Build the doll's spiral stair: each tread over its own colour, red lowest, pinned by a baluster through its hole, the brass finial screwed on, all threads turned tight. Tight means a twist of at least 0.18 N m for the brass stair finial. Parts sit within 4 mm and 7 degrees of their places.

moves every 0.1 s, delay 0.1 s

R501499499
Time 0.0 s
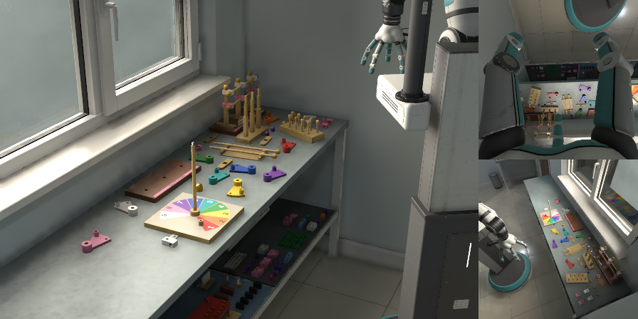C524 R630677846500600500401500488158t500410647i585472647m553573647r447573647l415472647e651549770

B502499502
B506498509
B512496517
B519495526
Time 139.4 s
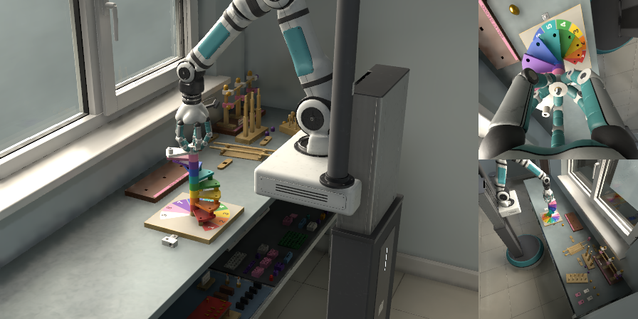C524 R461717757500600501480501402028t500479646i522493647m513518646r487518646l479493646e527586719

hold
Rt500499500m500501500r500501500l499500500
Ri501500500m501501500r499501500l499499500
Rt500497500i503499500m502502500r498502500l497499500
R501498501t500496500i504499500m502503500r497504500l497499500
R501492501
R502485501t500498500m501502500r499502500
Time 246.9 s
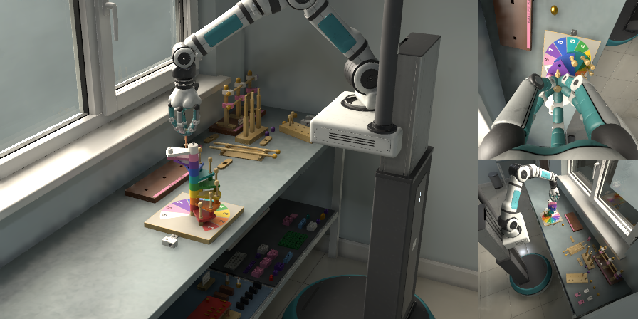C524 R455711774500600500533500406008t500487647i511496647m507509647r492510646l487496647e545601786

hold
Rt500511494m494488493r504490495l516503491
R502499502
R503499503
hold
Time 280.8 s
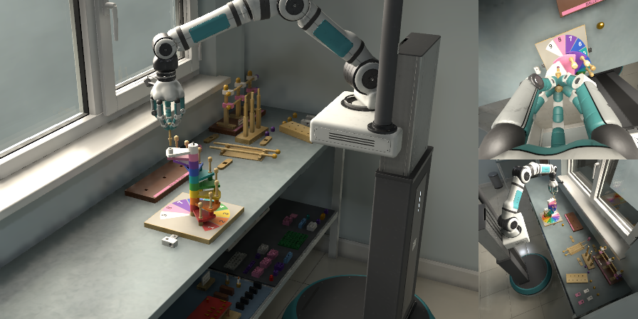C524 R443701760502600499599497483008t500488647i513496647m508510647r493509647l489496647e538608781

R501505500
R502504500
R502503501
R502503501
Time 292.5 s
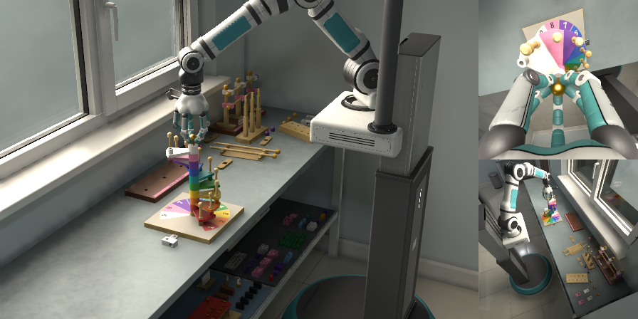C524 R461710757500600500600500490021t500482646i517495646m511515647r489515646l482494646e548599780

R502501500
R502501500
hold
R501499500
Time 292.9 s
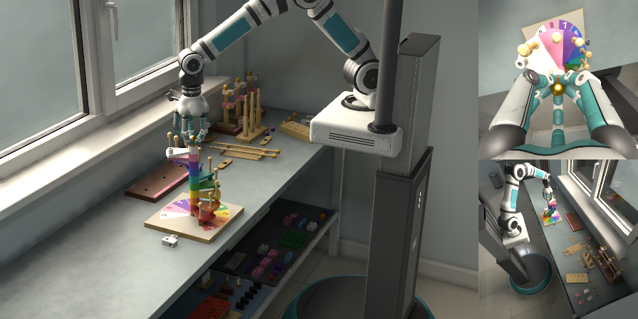C524 R461711757500600500600500490021t500482646i517495646m511515647r489515646l482494646e548599780

hold
R501499500500500500500
hold
R501499500500505500500
R502499500500519500500
R502499500500531500500
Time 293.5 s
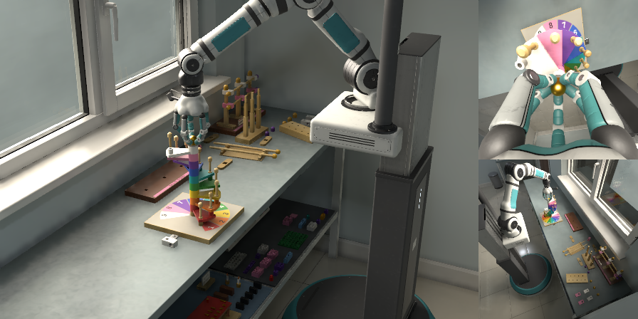C524 R461711757500600500598500478021t500482646i517494646m511515647r489515646l482494646e548599780

R501499500500536500500
R501499500500536500500
R501500500500536501500
R501499500500536501500
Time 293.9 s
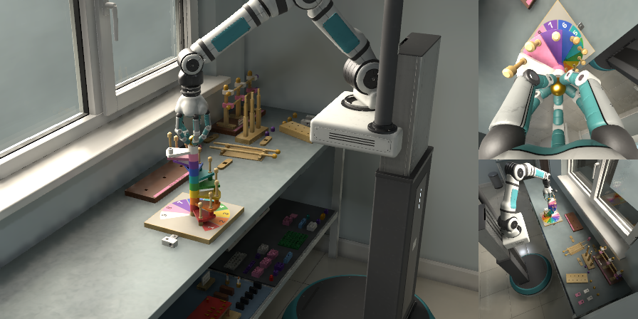C524 R462711757500600500572500431021t500482646i517494646m511515647r489515646l482494646e548599780

R501499500500536500500
R501499500500536500500
R501499500500536501500
R501500500500536501500
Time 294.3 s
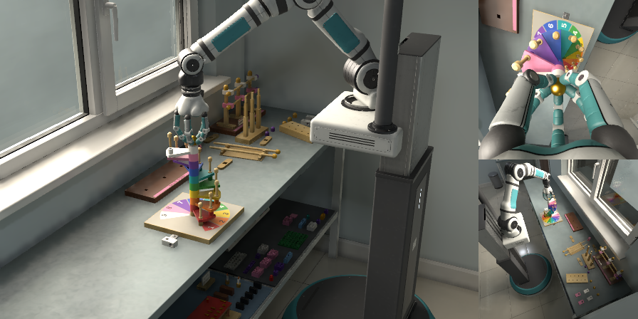C524 R462711757500600500526500404021t500482646i517494646m511515647r489515646l482494646e548599780

R501499500500536500500
R501499500500536500500
R501499500500536500500
R501499500500536501500
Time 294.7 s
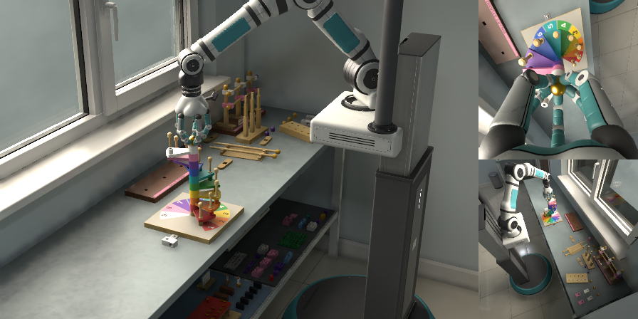C524 R462711757501600500473500404021t500482646i517494646m511515647r489515646l482494646e548599780

R500499500500536501500
R500499501500536500500t500511494m487489491r508489493l513505493
R500499501500536500500
R500499501500536501500
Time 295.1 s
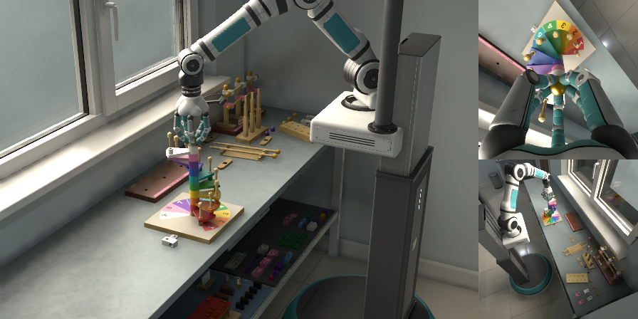C524 R462711757501600500427501432021t500482646i517494646m511515646r489515646l482494646e548599780

R501499501500536501500
R501499501500536500500
R500499501500536500500
R500499501500536500500
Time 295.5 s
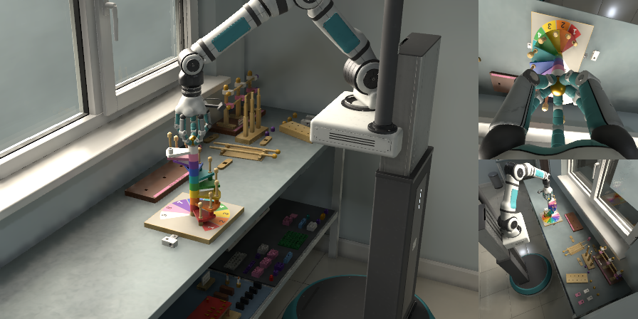C524 R462712757500600500402500480021t500482646i517494646m511515646r489515646l482494646e548599780

R501499501500536501500
R501499501500536501500
R501499501500536500500
R501500501500536500500
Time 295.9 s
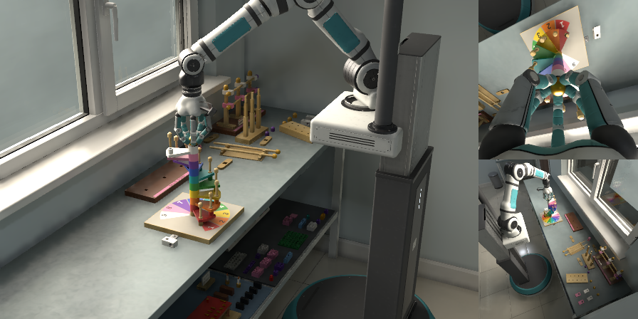C524 R462712757500600500406500533021t500482646i517494646m511515646r489515646l482494646e548599780

R501500501500536500500
R501499501500535500500
R501499501500535500500
R501499501500536500500
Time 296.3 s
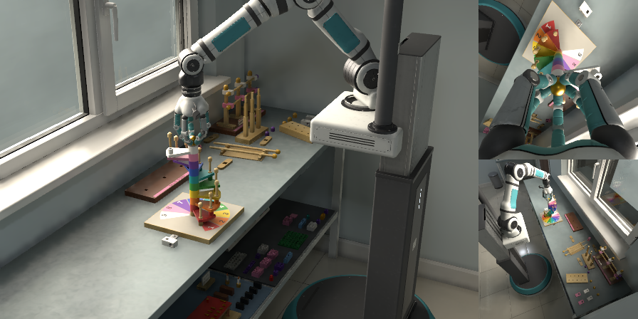C524 R461712757500600500436500577020t500482646i517494646m511515646r489515646l482494646e548599780

R501499501500536500500
R501499501500536500500
R501499501500536500500
R502499501500536500500
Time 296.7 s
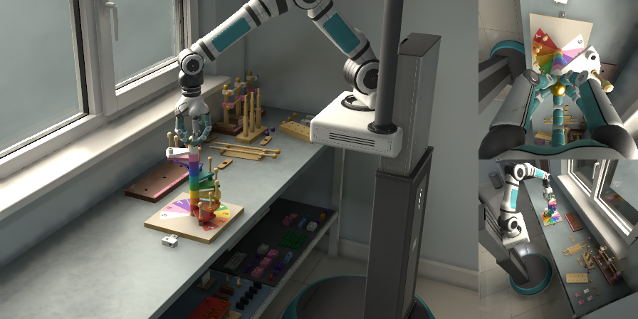C524 R461712757500600500479500598021t500482646i516494646m511515646r489515646l482494646e548599780

R502499501500536500500
R502500501500536500500
R502500501500535500500
R502499501500535500500
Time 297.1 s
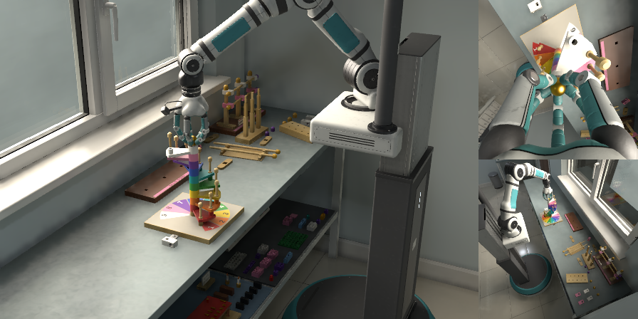C524 R461712757500600500539500592020t500482646i517494646m511515646r489515646l482494646e548599780

R502499501500536500500
R502500501500536500500
R502499500500536500500
R502499500500530500500
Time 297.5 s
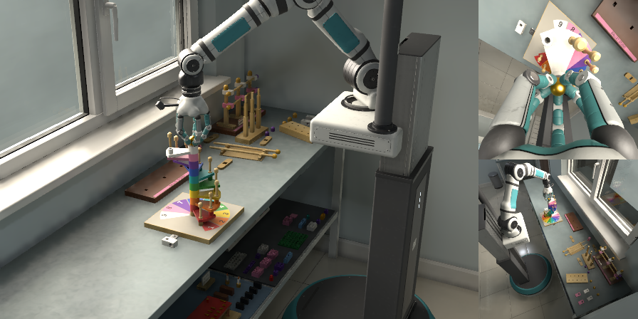C524 R461712757500600500577500564020t500482646i517494646m511515646r489515646l482494646e548599780

R502499500500516500500
Rm489489492r509490493
hold
R502499500500500500500
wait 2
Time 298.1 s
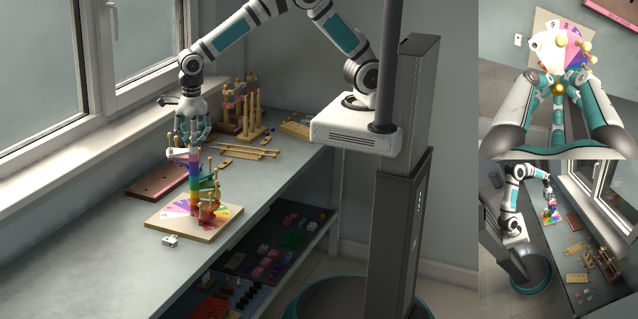C524 R461712757500600500588500547022t500482646i517494646m512515647r489515646l482494646e548599780

Rt500507496i493502496m493493495r506494496l508504495
Rt500501499i499500499m499499499r501499499l501501499
R502500500t500499500i501500500m500501500r499500500l499500500
R501500500500496500500r499500500
R501500500500478500500t500499500m500501500r500501500l499500500
R501499500500459500500i501499500r500501500l499500500
R502499500499450500500t500496500i503498500m502503500r498504500l496499500
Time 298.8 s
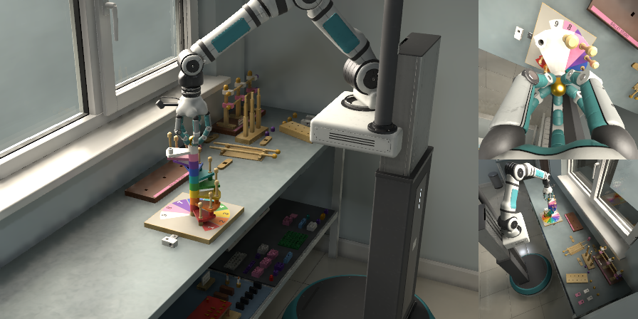C524 R461712757500600501569499572025t500480646i520495646m512517647r487517647l480493646e548600780

R502499500499448500500t500495500i505497500m503504500r497505500l495499500
R501499501500447500500l496499500
R501498501500447500500r499502500
R501498501500448500500i501500500
